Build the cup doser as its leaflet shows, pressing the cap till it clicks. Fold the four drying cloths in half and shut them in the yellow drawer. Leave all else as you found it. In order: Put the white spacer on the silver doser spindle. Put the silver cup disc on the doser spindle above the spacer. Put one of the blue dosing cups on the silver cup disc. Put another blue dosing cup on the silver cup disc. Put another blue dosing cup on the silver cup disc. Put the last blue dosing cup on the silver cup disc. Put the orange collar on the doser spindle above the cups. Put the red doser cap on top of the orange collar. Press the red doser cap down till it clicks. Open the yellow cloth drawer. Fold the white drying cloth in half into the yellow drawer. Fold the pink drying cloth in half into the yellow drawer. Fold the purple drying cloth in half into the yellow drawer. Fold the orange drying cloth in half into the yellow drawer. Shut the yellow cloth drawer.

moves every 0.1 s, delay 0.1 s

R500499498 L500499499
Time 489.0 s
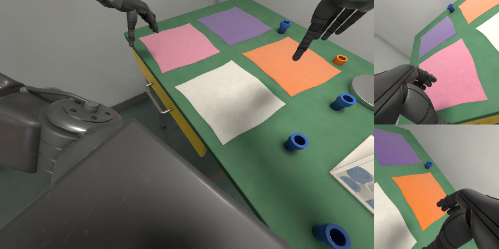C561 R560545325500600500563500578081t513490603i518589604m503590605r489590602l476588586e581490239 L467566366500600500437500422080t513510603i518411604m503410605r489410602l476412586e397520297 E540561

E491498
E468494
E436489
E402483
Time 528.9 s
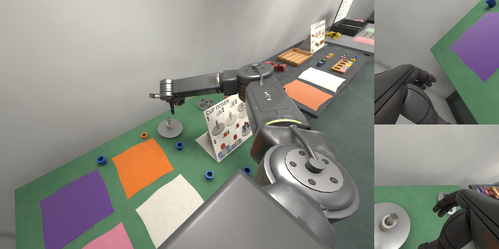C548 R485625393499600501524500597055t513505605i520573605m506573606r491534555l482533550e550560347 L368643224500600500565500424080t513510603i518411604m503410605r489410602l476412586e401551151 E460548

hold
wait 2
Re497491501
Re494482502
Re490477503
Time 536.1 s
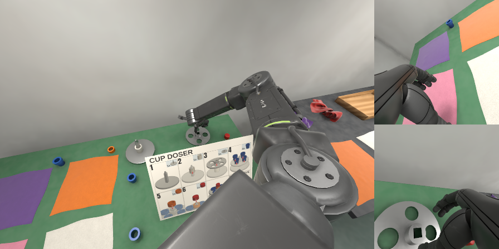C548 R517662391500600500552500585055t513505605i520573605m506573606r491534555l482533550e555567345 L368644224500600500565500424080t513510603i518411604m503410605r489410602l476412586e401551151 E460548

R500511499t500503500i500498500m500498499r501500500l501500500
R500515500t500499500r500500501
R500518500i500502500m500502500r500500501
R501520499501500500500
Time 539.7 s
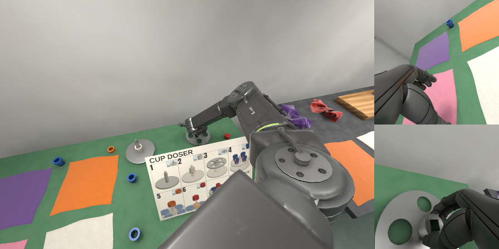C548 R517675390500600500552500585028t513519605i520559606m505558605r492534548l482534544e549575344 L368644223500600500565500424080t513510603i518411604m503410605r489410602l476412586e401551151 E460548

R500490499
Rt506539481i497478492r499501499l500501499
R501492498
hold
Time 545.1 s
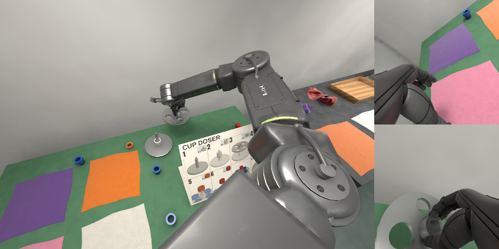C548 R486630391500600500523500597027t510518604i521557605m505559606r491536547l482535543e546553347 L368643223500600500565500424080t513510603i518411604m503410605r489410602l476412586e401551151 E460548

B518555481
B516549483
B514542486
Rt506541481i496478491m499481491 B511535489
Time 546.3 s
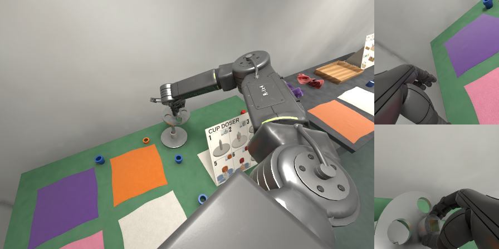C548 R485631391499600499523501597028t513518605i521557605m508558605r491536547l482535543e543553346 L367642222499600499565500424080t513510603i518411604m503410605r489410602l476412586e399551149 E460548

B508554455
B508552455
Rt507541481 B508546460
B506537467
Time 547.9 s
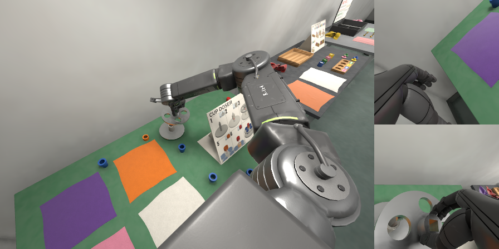C548 R486630391500600500523500597028t516518605i521558605m507558605r491536547l482535543e547553347 L368643223500600500565500424080t513510603i518411604m503410605r489410602l476412586e402551151 E460548

R499497500500498500500
R497497501500496500500
R496498502501494500500
R495499503501493500500
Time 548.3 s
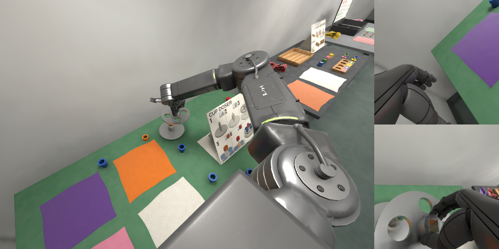C548 R485630392500600499521500598028t515518605i521558605m507558605r491536547l482535543e546553347 L368643223500600500565500424080t513510603i518411604m503410605r489410602l476412586e402551151 E460548

R495501504501492500500
R495502504500492500500
R494503504500492499500
R494504505501492499500
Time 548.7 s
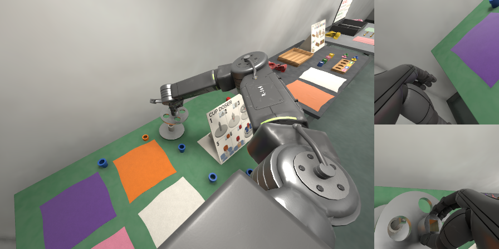C548 R483632393501600500513500599028t515518605i521558605m507558605r491536547l482535543e545554347 L368643223500600500565500424080t513510603i518411604m503410605r489410602l476412586e402551151 E460548

R494505505501491500500
R495506505501491500500
R495507505501491500500
R495508505501492500500
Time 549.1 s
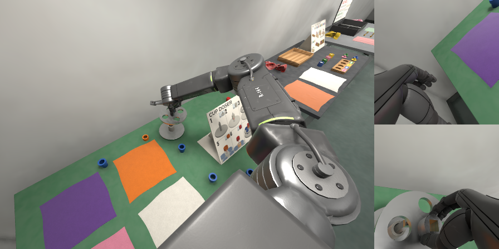C548 R481634396501600501503499600028t515518605i521558605m507558605r491536547l482535543e544555347 L368643223500600500565500424080t513510603i518411604m503410605r489410602l476412586e402551151 E460548

R495508505501492500500
R495508505500493500500
R495509505500494500500
R495510505500496500500
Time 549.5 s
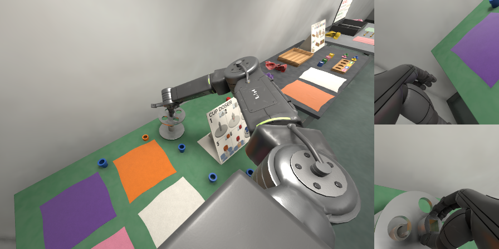C548 R479638398502600501494499600028t515518605i521558605m507558605r491536547l482535543e542558347 L368643223500600500565500424080t513510603i518411604m503410605r489410602l476412586e402551151 E460548

R495510504
R497509503
R498507502
R499503501
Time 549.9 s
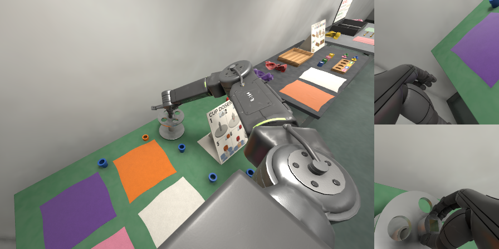C548 R477643400502600501490499600028t515518605i521558605m507558605r491536547l482535543e539560347 L368643223500600500565500424080t513510603i518411604m503410605r489410602l476412586e402551151 E460548

hold
hold
hold
Rt502541481m498481491
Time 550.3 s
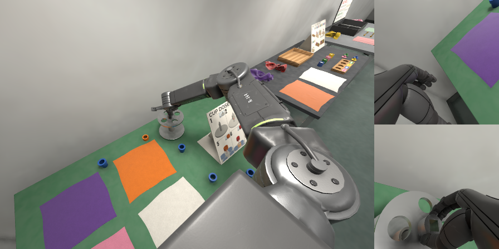C548 R477645400502600501490499599028t515518605i521558605m507558605r491536547l482535543e537562347 L368643223500600500565500424080t513510603i518411604m503410605r489410602l476412586e402551151 E460548

hold
hold
hold
hold
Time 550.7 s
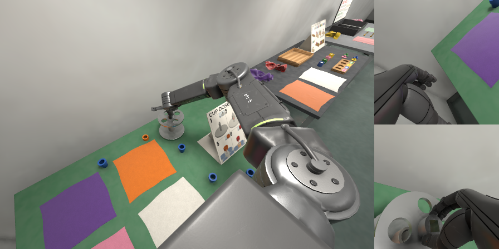C548 R477645400502600501490499599027t513518605i521557605m507558605r491536547l482535543e537562347 L368643223500600500565500424080t513510603i518411604m503410605r489410602l476412586e402551151 E460548

R502496499
hold
hold
hold
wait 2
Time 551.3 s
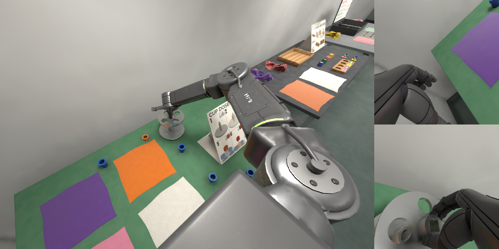C548 R477645400502600501490499599027t513518605i521557605m507558605r491536547l482535543e538561347 L368643223500600500565500424080t513510603i518411604m503410605r489410602l476412586e402551151 E460548

R501497498501501500500
R500498498
R500499498501502501500
R500499498500502501500
R500499498500503501500t505541481i496479492
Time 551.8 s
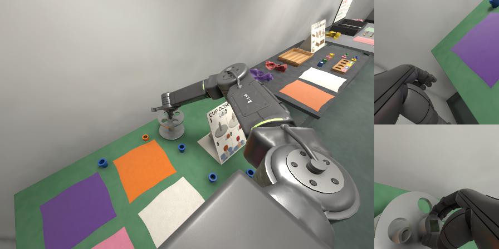C548 R477645400502600502491498600027t513518605i521557605m507558605r491536547l482535543e537562347 L368643223500600500565500424080t513510603i518411604m503410605r489410602l476412586e402551151 E460548

R500500498500503501500
R500500498501503501500
R500500498501502501500
R500500498501502501500
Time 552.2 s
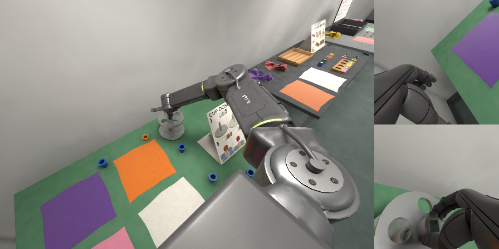C548 R477646400501600502495498600027t514518605i521557605m507558605r491536547l482535543e537563347 L368643223500600500565500424080t513510603i518411604m503410605r489410602l476412586e402551151 E460548

R500499498
R500498498
R500497499500501500500
hold
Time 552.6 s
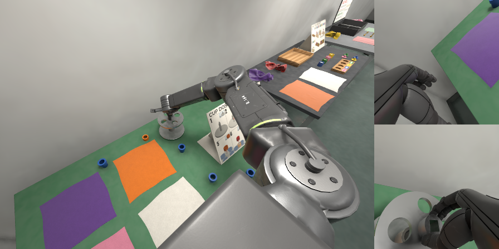C548 R476647400500600503496497600027t514518605i521557605m507558605r491536547l482535543e536563347 L368643223500600500565500424080t513510603i518411604m503410605r489410602l476412586e402551151 E460548

hold
hold
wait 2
R501498498t506541481
hold
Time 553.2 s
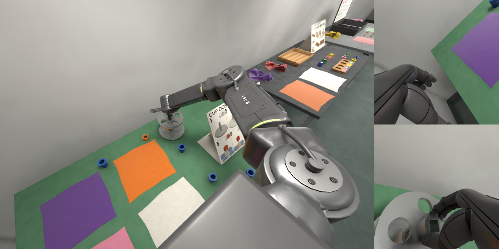C548 R476647400500600503497497600027t514518605i521557605m507558605r491536547l482535543e536564347 L368643223500600500565500424080t513510603i518411604m503410605r489410602l476412586e402551151 E460548

R501499498
R501499499
R501499499
R501499499
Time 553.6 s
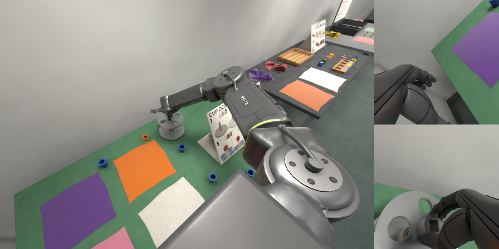C548 R476648400500600503497497600027t515518605i522558605m507558605r491536547l482535543e535564347 L368643223500600500565500424080t513510603i518411604m503410605r489410602l476412586e402551151 E460548

R501499498
R501500498
R501500498
R501500499
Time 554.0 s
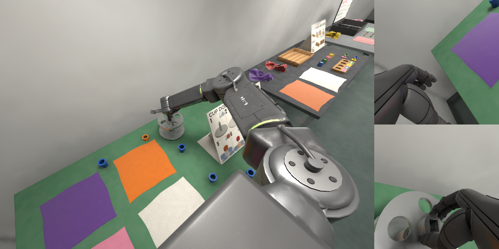C548 R476649400500600503497497600027t515518605i522558605m507558605r491536547l482535543e535565347 L368643223500600500565500424080t513510603i518411604m503410605r489410602l476412586e402551151 E460548

R501499499
R501499498
R501499498
R501500498
